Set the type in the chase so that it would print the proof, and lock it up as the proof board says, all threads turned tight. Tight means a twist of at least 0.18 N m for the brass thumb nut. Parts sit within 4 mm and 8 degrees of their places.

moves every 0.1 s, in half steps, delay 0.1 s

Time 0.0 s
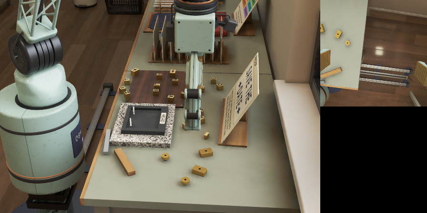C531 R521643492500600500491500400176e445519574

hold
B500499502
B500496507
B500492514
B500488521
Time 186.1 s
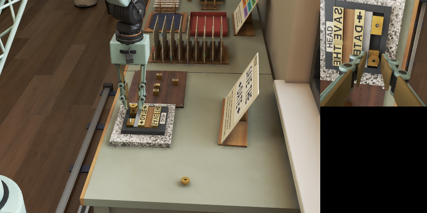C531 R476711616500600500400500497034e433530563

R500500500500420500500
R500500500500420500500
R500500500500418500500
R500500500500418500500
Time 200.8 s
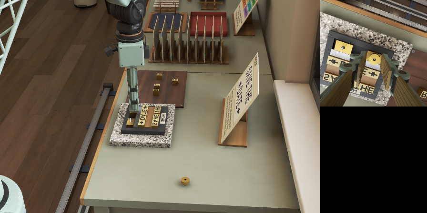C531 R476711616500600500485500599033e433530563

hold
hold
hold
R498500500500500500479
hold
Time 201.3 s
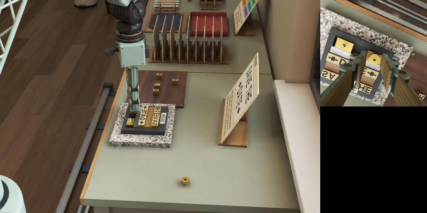C531 R476711616500600500483500598026e433530563

hold
hold
R500500498500506500500
R500500498500534500500
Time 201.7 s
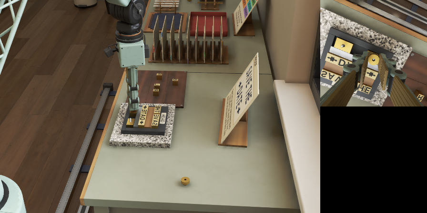C531 R476711616500600500487500599023e433530563

R500500498500566500500
R500500498500580500500
R500500498500582500500
R500500498500582500500
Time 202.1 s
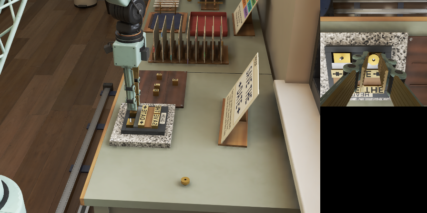C531 R476711616500600500538500593023e433530563

R502500498500582500500
R502500500500582500500
R502500500500582500500
R502500500500582500500
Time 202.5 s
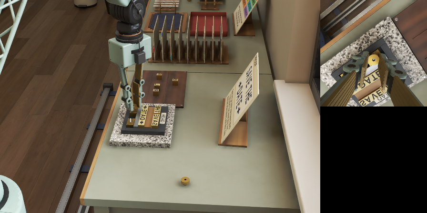C531 R476711616500600500585500553023e433530563

R502500500500582500500
R502500500500582500500
R502500500500582500500
R502500500500582500500
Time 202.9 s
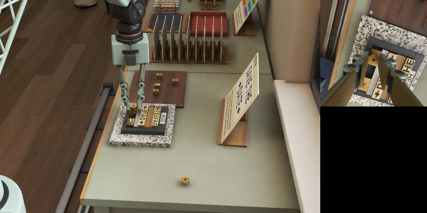C531 R476711616500600500600500495023e433530563

R502500500500584500500
R502500500500584500500
R502500500500582500500
R504500499500582500500
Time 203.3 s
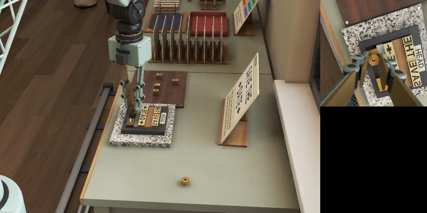C531 R476711616500600500578500437023e433530563

R504500499500582500500
R504500499500582500500
R504500499500582500500
R504500499500582498500
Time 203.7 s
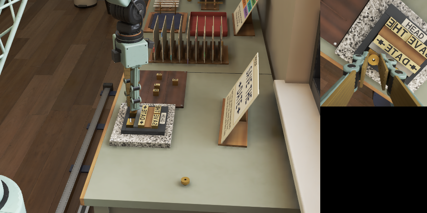C531 R476711616499600500519500402023e434530563

R504500499500582498500
R504500499500582500500
R504500497500582500500
R504500497500582498500
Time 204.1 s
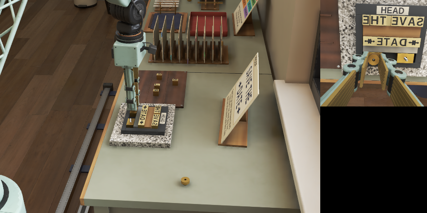C531 R476711616499600500458500409023e434530562

R504500497500582498500
R504500497500582500500
R504500497500582500500
R504500497498582498500
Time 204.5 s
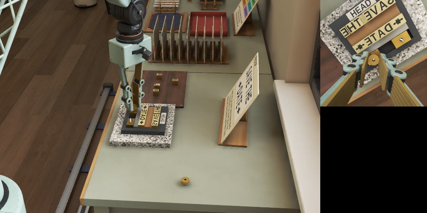C531 R476711617500600501413500450023e434530562

R504500497498582500500
R502500498500580500500
R502500498500568500500
R502500498498552500500
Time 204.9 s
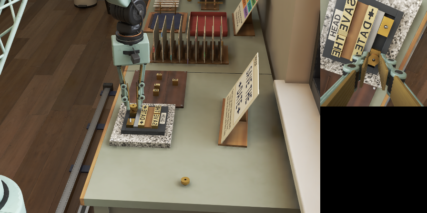C531 R476711617500600501400500498023e434530562

R502500498498544500500
R502500498498542500500
R502500498500540500500
R502500498500540498500
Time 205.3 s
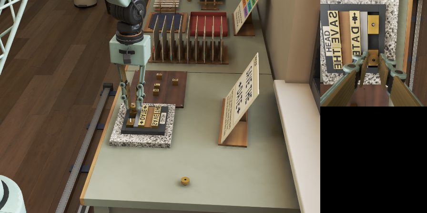C531 R476711617500600501405499530023e434530562

R502500498500534500500
R502500498498524500500
R502500498498514500500
hold
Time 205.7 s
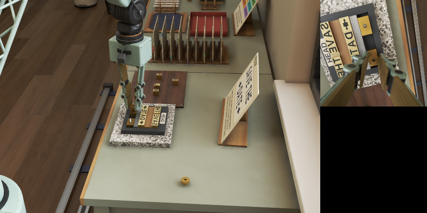C531 R476711616500600500412499547023e434530563

hold
R500500500500500500500
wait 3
R502500500500500500510
hold
hold
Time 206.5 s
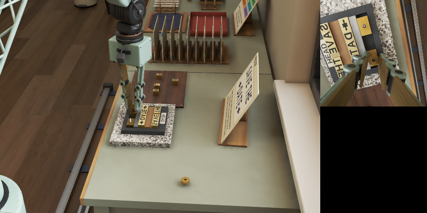C531 R476711616500600500412500547026e434530563

hold
hold
R500500500500480500500
R500500498500446498500
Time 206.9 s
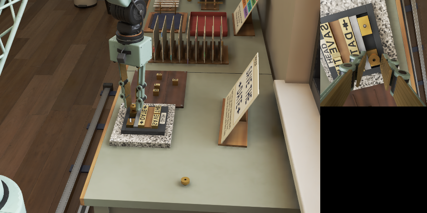C531 R476711616500600500409500542033e434530563

R500500498500424498500
R500498500500418500500
R500500500500424500500
R500500500500446500500
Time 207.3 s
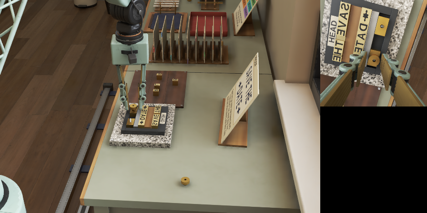C531 R476711616500600500402500480033e433530562

R500500500500470500500
R500500500500488500500
R500500500
hold
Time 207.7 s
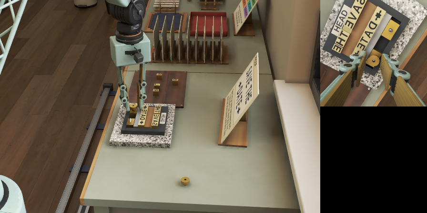C531 R476711616500600500404500471034e433530562

R500500500500500500479
R500500500
hold
hold
hold
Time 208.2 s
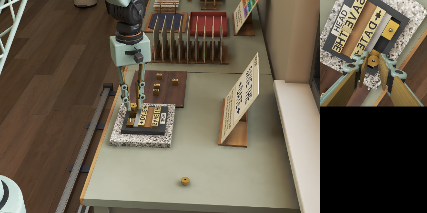C531 R476711616500600500404500471023e433530562

hold
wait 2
R502500502500516500500
R502500502500532500500
R502500502500538500500
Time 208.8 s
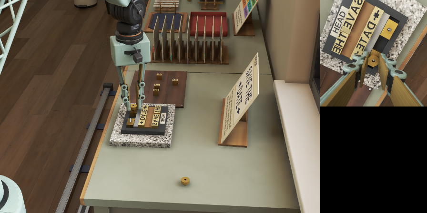C531 R476711616500600500401500485024e434530563

R502500502500536500500
R502500502500524500500
hold
R502500500502504498500
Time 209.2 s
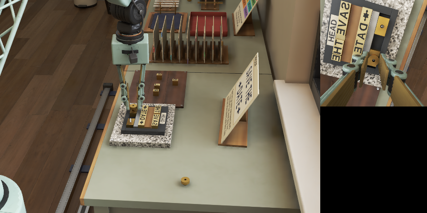C531 R476711616499600500400499498024e434531563

hold
hold
R502500500498502500510
R502500500498502500509
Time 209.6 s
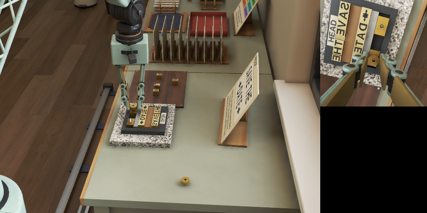C531 R476711616500600500400500498024e434530563

hold
hold
hold
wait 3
R498500500
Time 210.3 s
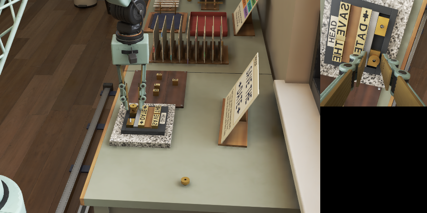C531 R476711616500600500400500499034e434530563

hold
hold
hold
R500480500
R501464496500496500500
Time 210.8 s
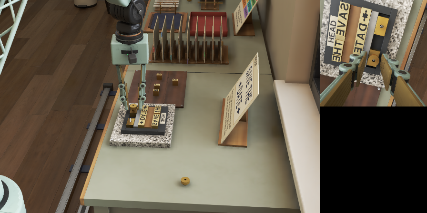C531 R476711616500600500400500499034e433530562

R509466481500484500500
R520486467500468500500
R529498448500452500500
R535502433500442500500
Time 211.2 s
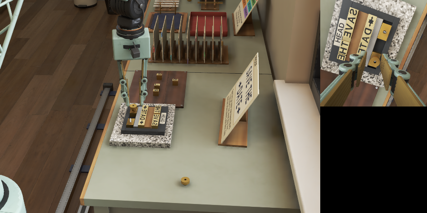C531 R480705609500600500403500476034e433526555

R538504426500436500500
R538506426498434500500
R540506426498434498500
R538506426498434498500
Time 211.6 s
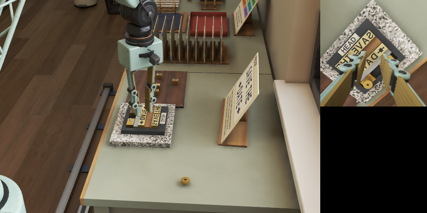C531 R488706593499600501426500433034e438525547

R537504428498436498500
R539506430498436498500
R539506428496436499500
R538506426495436497500
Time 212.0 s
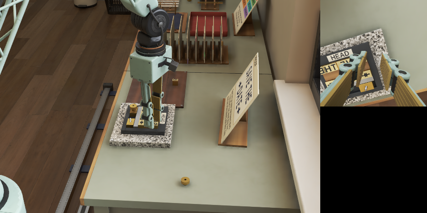C531 R496708578499600501466501406034e444525539

R539504428497436496500
R539504428498436498500
R539506428496436499500
R539506428496436499500
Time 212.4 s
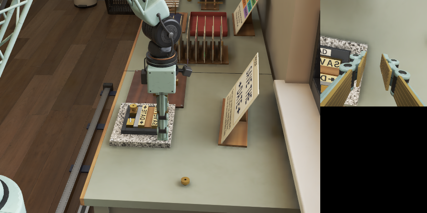C531 R505709562499600501514501401034e449525530

R539506428497436496500
R539506428497436496500
R537506428496436499500
R539504428496436499500
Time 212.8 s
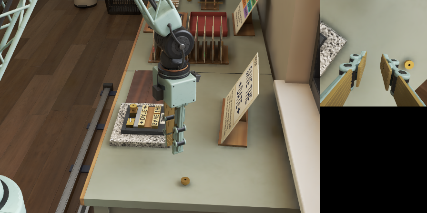C531 R512710548500600502554502416034e455526522

R539504428498436498500
R532504441498446498500
R523504459496462499500
R511504478495480497500
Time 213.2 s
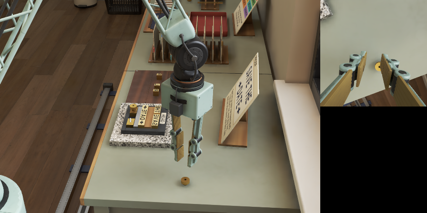C531 R519711535499600502584502446034e459527515

hold
R500500500
hold
hold
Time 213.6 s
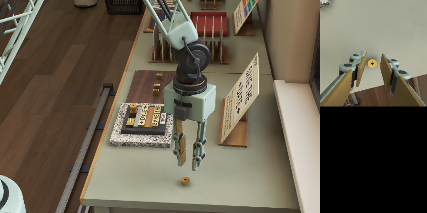C531 R520711533500600500587500451034e459527515

R497508494
R492520485
R487532478
R486538474
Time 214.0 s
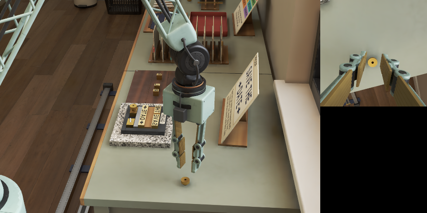C531 R519714531500600500587500451034e462528514

R489538481
R495530493
R500518500
R500508500
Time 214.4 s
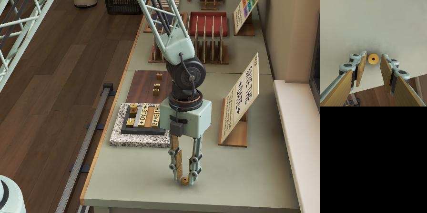C531 R517721528500600500587500451034e466531514

hold
hold
R500500500500500500483
hold
hold
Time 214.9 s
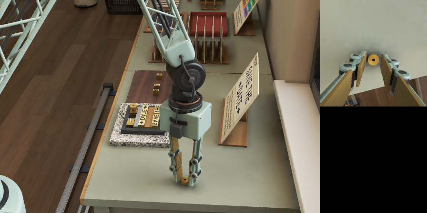C531 R517722528500600500587500451034e467531514

hold
hold
hold
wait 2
R500480500
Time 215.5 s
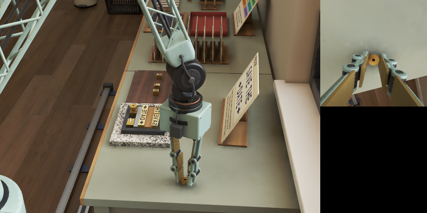C531 R517722528500600500587500451025e467531514

R496462503500496500500
R485458512500484500500
R473468524500470500500
R455476540498450502500
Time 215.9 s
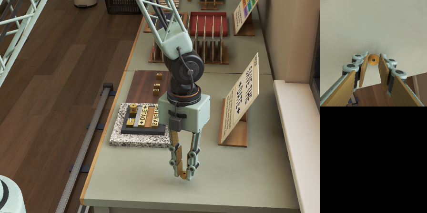C531 R516715529501600500591499458025e459526514

R441480553500434502500
R436484561500426502500
R432482562502424502500
R434484565503422504500
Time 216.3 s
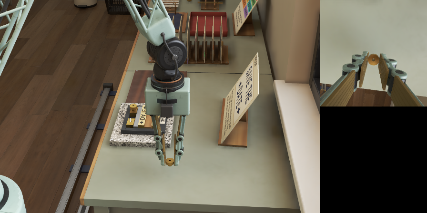C531 R503710541502600499600499507025e448522521

R438486565503422504500
R447488570503424504500
R451490573503424504500
R456492577503422504500
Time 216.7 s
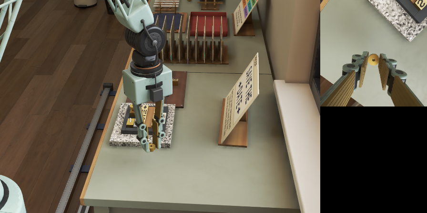C531 R489707557502600499575500566025e439519529

R460494580503422504500
R463496582503422504500
R467498585503422504500
R472498589503424504500
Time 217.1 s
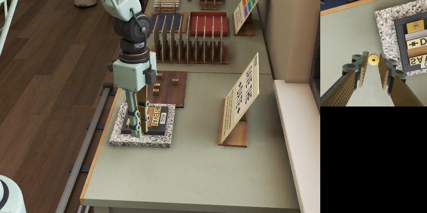C531 R480706575501600498525501597025e433520538

R476498588505424503500
R479500584505428503500
R480502575505436503500
R486502558504452501500
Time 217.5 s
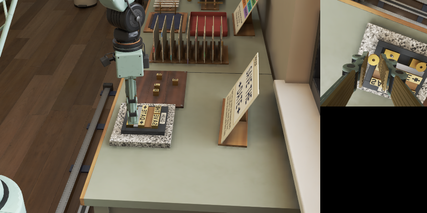C531 R476706590500600498477502597025e431522547

R493500537504468501500
R498500518
R501500506502496502500
R500500500
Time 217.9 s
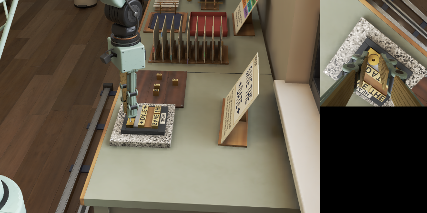C531 R474706598500600500458500591025e430523550

hold
hold
R500504500
R500508500
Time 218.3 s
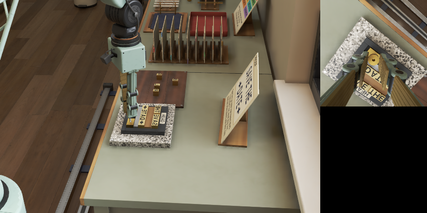C531 R474706597500600500458500591025e431523550

R500510500
R500510500
R500512500
R500512500
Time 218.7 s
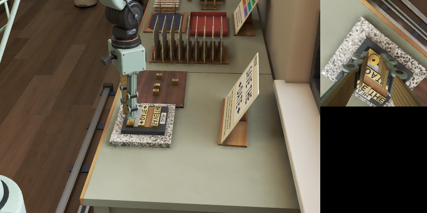C531 R474708597500600500458500591025e432524551

R500512500
R500510500
R500506500
R500500500
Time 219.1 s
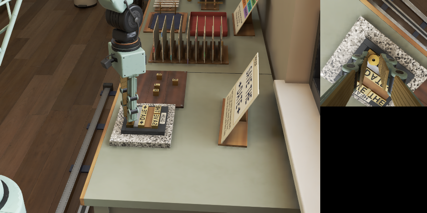C531 R474710598500600500458500591025e433525552

hold
hold
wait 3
R500500498500534500500
R500500498500568500500
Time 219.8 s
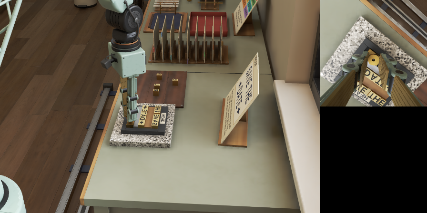C531 R474710598500600500467500594025e433525552

R500500498500582500500
R500500500500582500500
R500500500500582500500
R500500500500582500500
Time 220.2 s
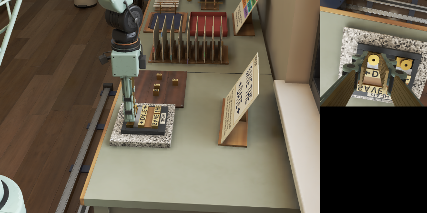C531 R474710597500600500520500598025e433525552

R500500500500580500500
R500500500500580500500
R500500500500582500500
R500500500500582500500
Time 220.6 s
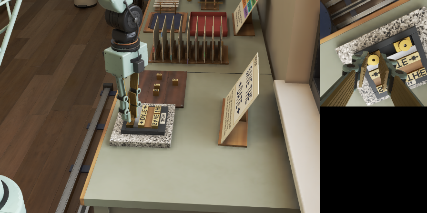C531 R474710597500600500573500568025e432525552

R500500500500580500500
R500500500500580500500
R500500500500580500500
R500500500500580500500
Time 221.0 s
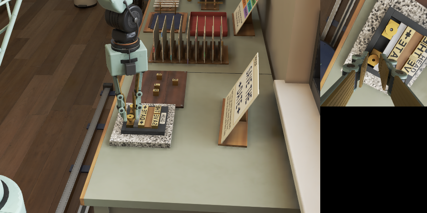C531 R474710597500600500599500513025e432525552

R500500500502580500500
R502500500500580500500
R502500500500582500500
R502500500500582500500
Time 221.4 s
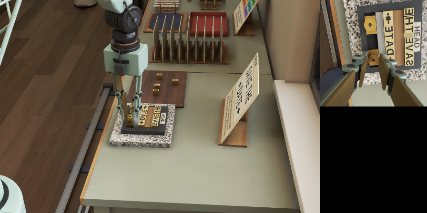C531 R474710597500600500589500454025e433525552

R500500500500580500500
R500500500500580500500
R502500500500582500500
R502500500500582500500
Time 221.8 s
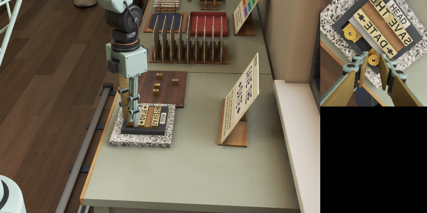C531 R474710597500600500545500411025e433525552

R502500500500580500500
R502500500500580500500
R502500500500582498500
R502500500500582500500
